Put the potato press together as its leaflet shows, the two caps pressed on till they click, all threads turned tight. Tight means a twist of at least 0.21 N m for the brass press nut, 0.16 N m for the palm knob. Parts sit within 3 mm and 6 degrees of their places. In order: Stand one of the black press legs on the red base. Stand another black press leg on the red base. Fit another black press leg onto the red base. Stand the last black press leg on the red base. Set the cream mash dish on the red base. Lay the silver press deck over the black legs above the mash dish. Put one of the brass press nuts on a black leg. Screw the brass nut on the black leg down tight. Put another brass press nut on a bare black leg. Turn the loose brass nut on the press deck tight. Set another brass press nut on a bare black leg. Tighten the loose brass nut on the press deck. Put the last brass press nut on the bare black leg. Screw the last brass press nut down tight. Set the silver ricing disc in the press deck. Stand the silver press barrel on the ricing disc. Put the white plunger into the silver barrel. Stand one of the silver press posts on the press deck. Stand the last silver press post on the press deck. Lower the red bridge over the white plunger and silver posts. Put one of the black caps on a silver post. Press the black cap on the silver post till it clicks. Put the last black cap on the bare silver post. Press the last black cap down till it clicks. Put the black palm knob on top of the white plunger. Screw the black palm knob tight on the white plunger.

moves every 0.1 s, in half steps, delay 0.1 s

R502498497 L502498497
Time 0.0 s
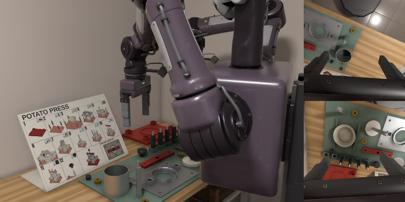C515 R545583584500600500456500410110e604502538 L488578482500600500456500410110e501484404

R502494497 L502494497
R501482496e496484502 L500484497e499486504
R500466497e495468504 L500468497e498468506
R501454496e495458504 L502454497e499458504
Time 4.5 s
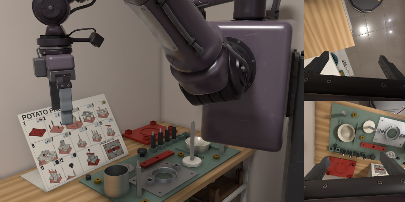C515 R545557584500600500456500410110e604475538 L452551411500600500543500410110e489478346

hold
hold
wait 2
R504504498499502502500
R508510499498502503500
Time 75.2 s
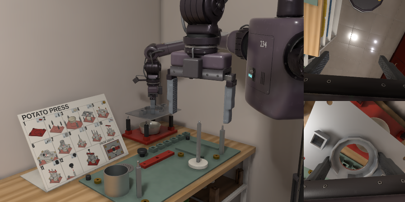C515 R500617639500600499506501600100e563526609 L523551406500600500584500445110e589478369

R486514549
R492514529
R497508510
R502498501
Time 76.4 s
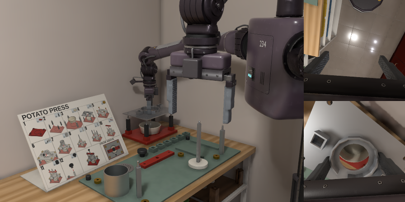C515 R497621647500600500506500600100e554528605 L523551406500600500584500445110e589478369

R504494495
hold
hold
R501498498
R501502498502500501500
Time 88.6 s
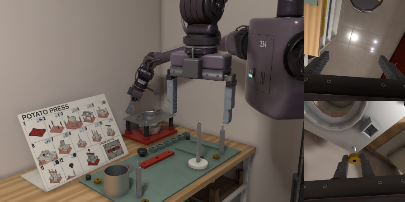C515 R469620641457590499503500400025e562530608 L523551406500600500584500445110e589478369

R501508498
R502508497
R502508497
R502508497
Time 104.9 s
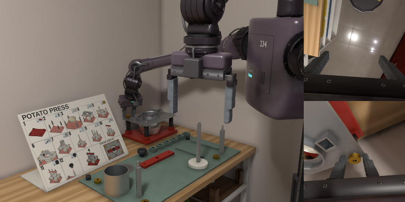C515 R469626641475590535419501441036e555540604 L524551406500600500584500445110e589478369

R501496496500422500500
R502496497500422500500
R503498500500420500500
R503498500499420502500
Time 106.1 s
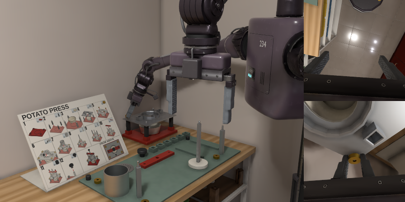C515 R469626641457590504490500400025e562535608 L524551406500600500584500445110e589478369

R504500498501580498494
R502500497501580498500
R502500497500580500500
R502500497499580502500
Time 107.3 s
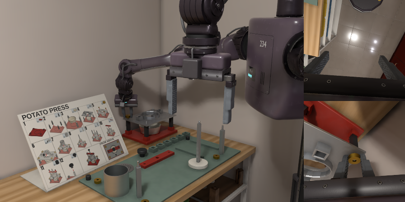C515 R468626641501590544400501501033e537544590 L523551406500600500584500445110e589478369

R504496498499448502500
R507496500499432502500
R504498498500424500500
R502498497500422500500
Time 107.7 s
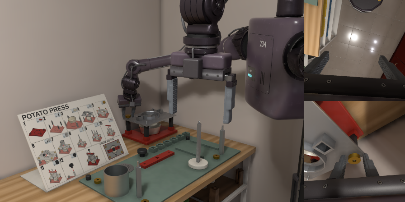C515 R469626641479590539412501452036e552542602 L524551406500600500584500445110e589478369

R501496496498420499500
R502496497498420499500
R501498498499420502500
R503498500499422502500
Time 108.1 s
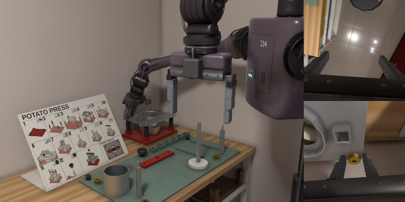C515 R468626641463590522449500414036e563537608 L523551406500600500584500445110e589478369

R504496501500422500500
R503496500500420500500e480500493
R501498496500420500484
R500496497502440501500
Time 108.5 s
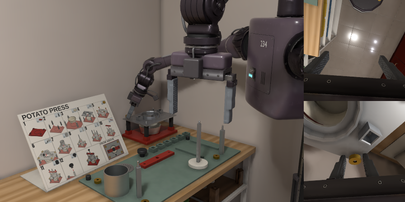C515 R469626641458590495512500401036e560537607 L523551406500600500584500445110e589478369

R501496496500470500500
R505498496500510500500
R505500496500550500500
R507500497500574500500
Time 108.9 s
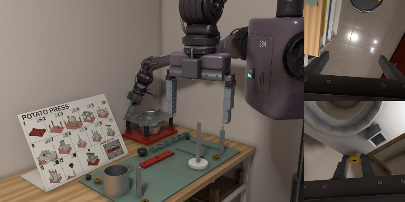C515 R468626641457590499502500400026e561537607 L523551406500600500584500445110e589478369

R504500498500580500500
R502500497500580500492
R502500497500580500500e481504492
R502500497500580500500
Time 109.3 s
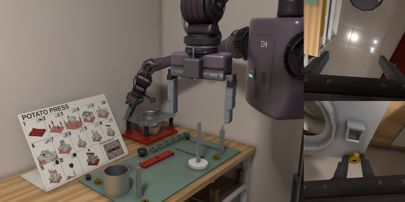C515 R469626641464590524445501417026e562537608 L523551406500600500584500445110e589478369

R502500497500580500500
R502500497500580500500
R502500497499578502500
R501500498499576502504
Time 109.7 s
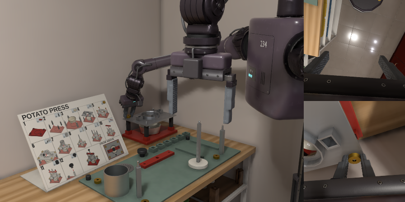C515 R469626641484590541407500463026e551542601 L523551406500600500584500445110e589478369

R501500498500572500500
R502500497500560500510
R504500495500536500500
hold
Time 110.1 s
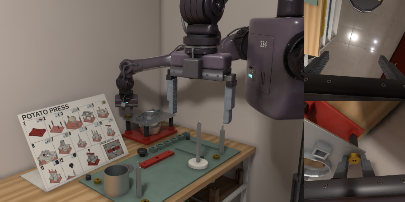C515 R468626641503590544400501504036e536544589 L523551406500600500584500445110e589478369

R504498498499502502500
hold
hold
hold
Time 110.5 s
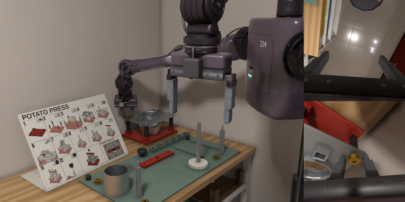C515 R468626641502590543400500505036e536544589 L524551406500600500584500445110e589478369

hold
hold
hold
hold
hold
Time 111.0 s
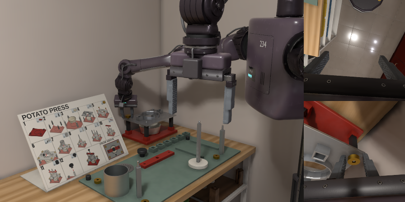C515 R468626641502590543400500505036e536544589 L523551406500600500584500445110e589478369

hold
hold
R507496497
hold
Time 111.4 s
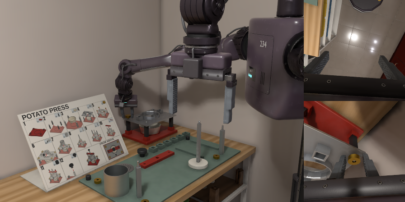C515 R468626641502590543400500505036e537544590 L523551406500600500584500445110e589478369

hold
R502498497
hold
R501496498500480500500
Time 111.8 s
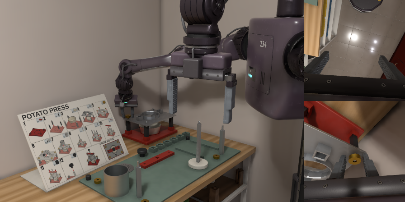C515 R469626641502590543400500505036e537544589 L523551406500600500584500445110e589478369

R503494500500454500500
R508494499500436500500
R507496497500428500500
R504496498500422500500
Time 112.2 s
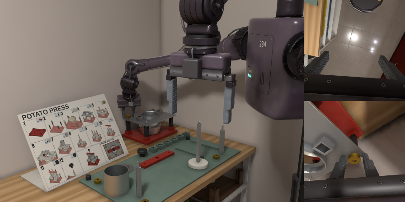C515 R469626641481590539410501456036e551542601 L524551406500600500584500445110e589478369

R502498497500420500500
R501498496499420502500
R500498497499422502500
R501496498500422500500
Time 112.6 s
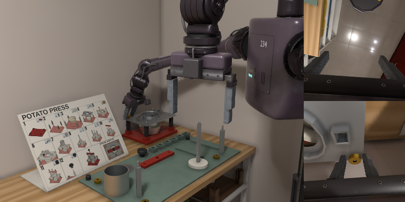C515 R469626641463590521451500413036e563538608 L523551406500600500584500445110e589478369

R504496498500420500500
R503496500500420500500
R503498500500420500500
R502498497500432500484
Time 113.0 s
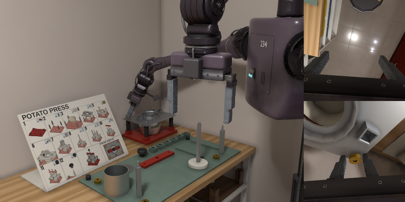C515 R469626641458591499502500400036e561538607 L524551406500600500584500445110e589478369

R501496496499460502500
R501498496500498500500
R505500496503540500500e531492515
R507498497502568501500
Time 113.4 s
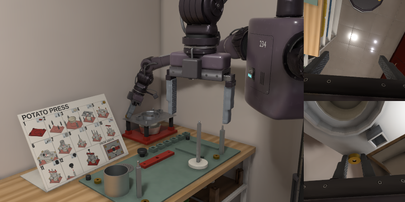C515 R468626641458591498506500400027e560538607 L523551406500600500584500445110e589478369

R506498499499578502500
R504500498500580500492
R502500497500580500500
R502500497500580500500
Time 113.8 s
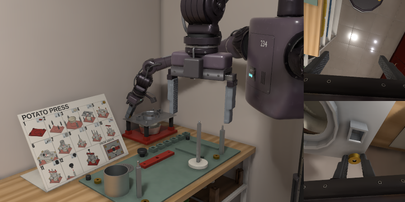C515 R469626641463590522449500414027e563538608 L524551406500600500584500445110e589478369

R501500498500580500500e452516478
R503500500500580500500
R503498500500578500500
R504498498500578500500
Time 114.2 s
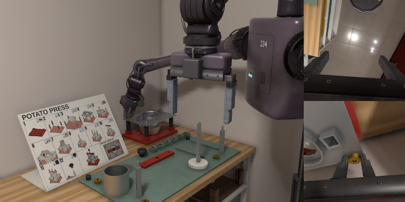C515 R469626641485590541406500465027e552542602 L523551406500600500584500445110e589478369

R501498498500578500500
R502498497502568501510
R504498495502540501509
R504498498499506502500
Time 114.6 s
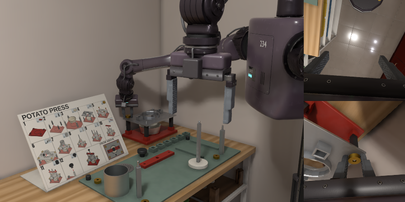C515 R469626641502590544400501504028e537545590 L523551406500600500584500445110e589478369

R503496500499468502500
R504494501500442500500
R507496497500428500500
R502498497499422502500
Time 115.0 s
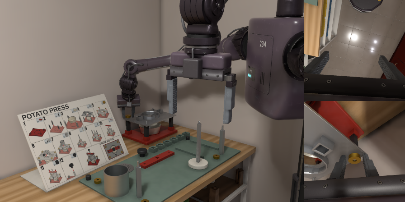C515 R469626641487590541405501468036e550543600 L524551406500600500584500445110e589478369

R502498497500422500500
R502498497500420500500
R500496497500420500500
R501496498500420500500
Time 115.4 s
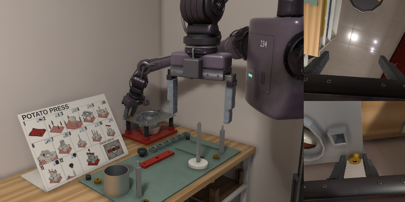C515 R469626641466590526440501420036e562538607 L523551406500600500584500445110e589478369

R503498500499422502500
R504498501499422502500
R503496500500420500500
R501498496500424500484
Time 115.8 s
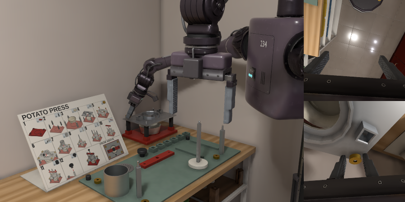C515 R469626641457590502496500400036e562538608 L524551406500600500584500445110e589478369

R501496496500448500500
hold
R505498496500524500500
R505500496500560500500
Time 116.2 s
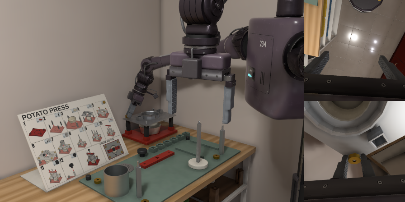C515 R469626641457590498505500400026e560539606 L523551406500600500584500445110e589478369

R505500496500576500500
R504500498500580500492
R502500497500580500500e492504497
R501500498500580500500
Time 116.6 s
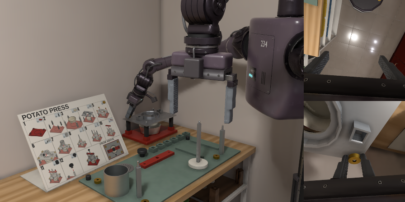C515 R469626641464590523447501415026e564538608 L523551406500600500584500445110e589478369

R501500498500580500500
R501500498499578502500
R501500498499578502500
R502500497499580502500
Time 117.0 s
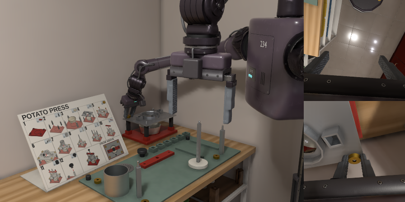C515 R469626641480590539412501453026e554543603 L523551406500600500584500445110e589478369

R501500498499578502500
R501500498499574502510
R502500497500552503500
R502500497500524503500
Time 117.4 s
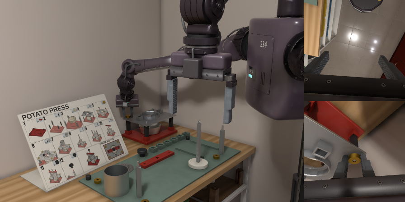C515 R469626641502590544400501502026e539546591 L523551406500600500584500445110e589478369

R504500498499508502500
hold
hold
hold
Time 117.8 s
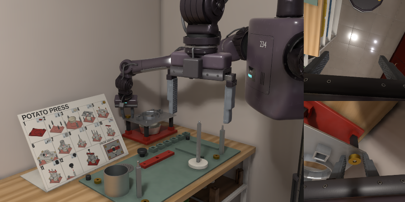C515 R469626641503590543400500506036e538546590 L524551406500600500584500445110e589478369

hold
hold
hold
hold
R503494500500470500500
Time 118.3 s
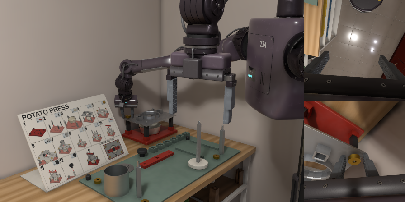C515 R469626641503590543400500506036e538546590 L523551406500600500584500445110e589478369

R503494500500442500500
R508496499500428500500
R507496497500424500500
R504498498500422500500
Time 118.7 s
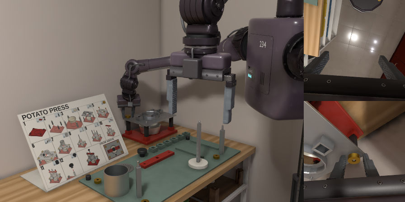C515 R469626641485590541407501464036e554544602 L524551406500600500584500445110e589478369

R501498496499420502500
R501498496499420502500
R501498498500422500500e529476514
R503496500500420500500
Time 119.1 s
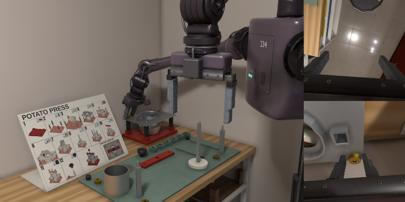C515 R469626641463590522450500413036e563539608 L523551406500600500584500445110e589478369

R503496500500420500500
R503498500500422500500
R502498497500422500484
R502496497500442500500
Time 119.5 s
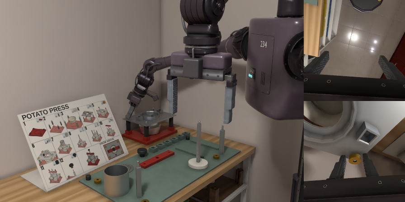C515 R469626641457590500500500400036e560539607 L524551406500600500584500445110e589478369

R501496496500472500500
R504498495500514500500
R505500496500554500500
R505500496500576500500
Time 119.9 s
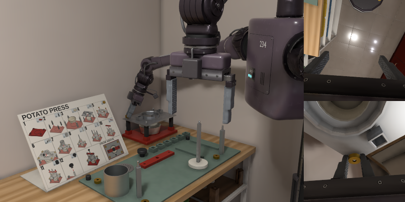C515 R469626641457590500501500400025e562539607 L523551406500600500584500445110e589478369

R504500498500580500494
R502500497500580500500e492502497
R502500497500580500500
R502500497499580502500
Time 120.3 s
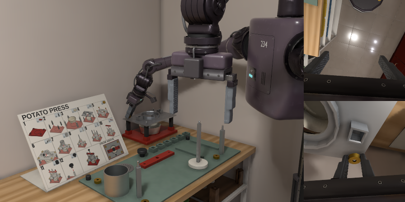C515 R469626641465590525443501418025e562539607 L523551406500600500584500445110e589477369

R503500500499578502500
R503500500499578502500
R501500498499580502500
R501500498500580500500
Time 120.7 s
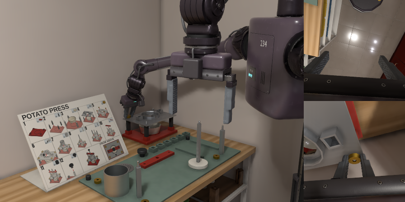C515 R469626641485590540407500464025e551545601 L524551406500600500584500445110e589477369

R500500500502578501511
R502500497500556503500
R505500496499528502500
R503498500499488502500
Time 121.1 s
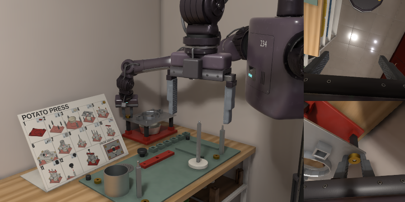C515 R469626641502590544400501504027e538546590 L523551406500600500584500445110e589477369

R502496501499450502500
R507494500500430500500
R507496497500422500500
R504498495499420502500
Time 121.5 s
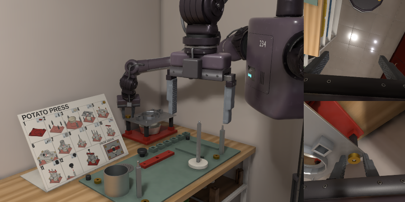C515 R469626641486590541406501467036e553545602 L524551406500600500584500445110e589478369

R501498496499420502500
R500496497500422500500
R500496497500422500500
R502498497500420500500
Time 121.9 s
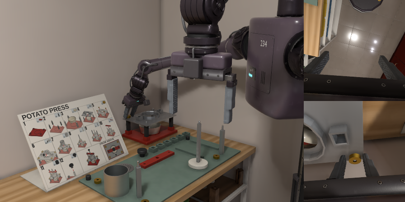C515 R469626641465590526441501419036e563540608 L523551406500600500584500445110e589477369

R504498501500420500500
R503496500500420500500
R502496497500422500500
R501498496500438500484
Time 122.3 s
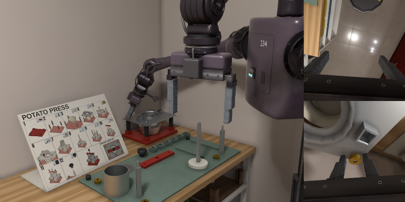C515 R469626641457590502497501400036e561540607 L524551406500600500584500445110e589477369

R501498496500466500500
R502498497500506500500
R507498497500546500500e538490520
R507500497500572500500
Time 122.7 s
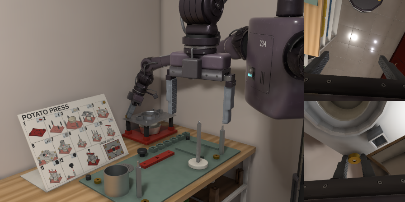C515 R468626641458590496510500400026e561539607 L523551406500600500584500445110e589478369

R505500496500580500500
R502500497500580500492
R502500497500580500500
R501500498500580500500
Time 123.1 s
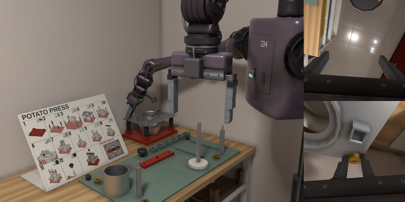C515 R469626641462590521453501412026e563540608 L524551406500600500584500445110e589478369

R503500500499578502500
R503500500499580502500
R504500498500580500500
R502500497500580500500
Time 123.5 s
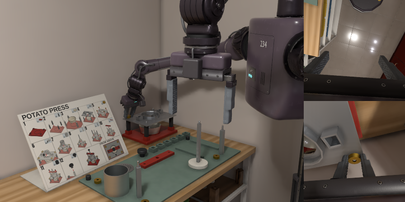C515 R469626641480590539411500454026e553546601 L523551406500600500584500445110e589478369

R501498498499578502500e408508433
R502500497499562502510
R504500495500534500500
R505500496500512500500
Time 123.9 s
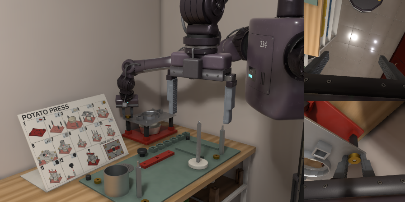C515 R469626641502590544400500503026e538546590 L523551406500600500584500445110e589478369

hold
R504498498
hold
hold
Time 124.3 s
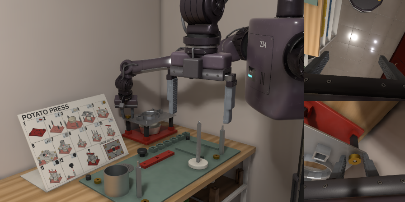C515 R469627641503590544400500506036e538547590 L524551406500600500584500445110e589478369

hold
hold
hold
hold
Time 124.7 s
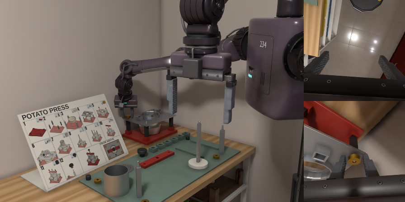C515 R468627641503590543400500506036e538547590 L523551406500600500584500445110e589478369

R504494501500468500500
R504494501500436500500
R508496499500424500500
R505496496499422502500
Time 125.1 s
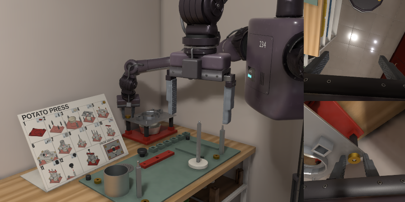C515 R469626641484590540408501461036e551546600 L524551406500600500584500445110e589478369

R502496497499420502500
R501498496500420500500
R501498496500422500500
R501498498500422500500
